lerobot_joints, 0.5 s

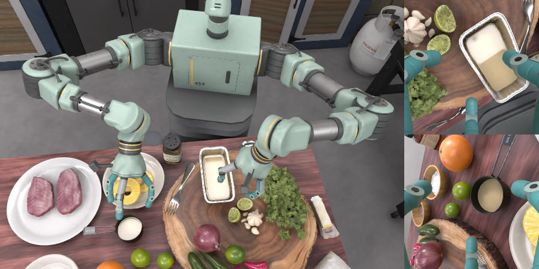R joints 114 44 -102 125 -149 92 59, 567 -186 125, 74 0 -67, -67 0 -74, 105, tips 0 -61 146, 52 30 146, -53 30 146. L joints 115 37 -89 103 -98 104 -41, 466 111 160, 6 -25 -97, 22 -94 26, 83, tips 0 50 147, 43 -24 147, -43 -25 146. Torso joints 271. Camera 845 38 1019, -51 -5 -86, -12 99 2
{"right_j1.pos": 113.8, "right_j2.pos": 44.5, "right_j3.pos": -102.2, "right_j4.pos": 124.8, "right_j5.pos": -149.1, "right_j6.pos": 91.9, "right_j7.pos": 58.6, "right_grip.pos": 74, "right_thumb_x.pos": 0.0, "right_thumb_y.pos": -60.7, "right_thumb_z.pos": 146.4, "right_index_x.pos": 52.4, "right_index_y.pos": 30.4, "right_index_z.pos": 146.3, "right_middle_x.pos": -52.6, "right_middle_y.pos": 30.4, "right_middle_z.pos": 146.4, "left_j1.pos": 114.6, "left_j2.pos": 36.9, "left_j3.pos": -88.6, "left_j4.pos": 102.9, "left_j5.pos": -97.6, "left_j6.pos": 104.1, "left_j7.pos": -41.0, "left_grip.pos": 59, "left_thumb_x.pos": 0.0, "left_thumb_y.pos": 50.3, "left_thumb_z.pos": 146.9, "left_index_x.pos": 42.7, "left_index_y.pos": -24.5, "left_index_z.pos": 146.9, "left_middle_x.pos": -42.9, "left_middle_y.pos": -25.0, "left_middle_z.pos": 146.5, "t1.pos": 271.2}

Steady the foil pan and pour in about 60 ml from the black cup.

{"right_j1.pos": 106.1, "right_j2.pos": 42.3, "right_j3.pos": -104.7, "right_j4.pos": 118.9, "right_j5.pos": -155.1, "right_j6.pos": 85.9, "right_j7.pos": 61.3, "right_grip.pos": 74, "right_thumb_x.pos": 0.0, "right_thumb_y.pos": -61.2, "right_thumb_z.pos": 146.1, "right_index_x.pos": 52.7, "right_index_y.pos": 30.6, "right_index_z.pos": 146.2, "right_middle_x.pos": -52.8, "right_middle_y.pos": 30.0, "right_middle_z.pos": 146.2, "left_j1.pos": 109.0, "left_j2.pos": 37.3, "left_j3.pos": -89.4, "left_j4.pos": 107.2, "left_j5.pos": -100.9, "left_j6.pos": 98.6, "left_j7.pos": -35.6, "left_grip.pos": 33, "left_thumb_x.pos": 0.0, "left_thumb_y.pos": 28.7, "left_thumb_z.pos": 147.0, "left_index_x.pos": 25.4, "left_index_y.pos": -14.9, "left_index_z.pos": 147.0, "left_middle_x.pos": -26.6, "left_middle_y.pos": -15.0, "left_middle_z.pos": 146.6, "t1.pos": 270.6}
